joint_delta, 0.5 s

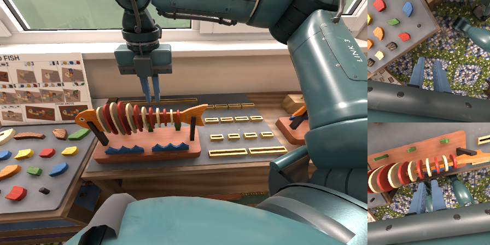R joints 116 29 -93 100 -66 95 -88, 414 -80 969, 0 1 -100, -34 -94 -1, 12. L joints 115 70 -83 117 113 -113 -15, 344 310 990, 1 1 -100, -92 -39 -1, 17. Torso joints 243. Base. Head -24 45. Camera 104 -33 1174, 65 -29 -71, -41 -91 0

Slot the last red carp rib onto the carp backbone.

R538724500681522538468500 L501499500500500499501500 B500500500 E500500
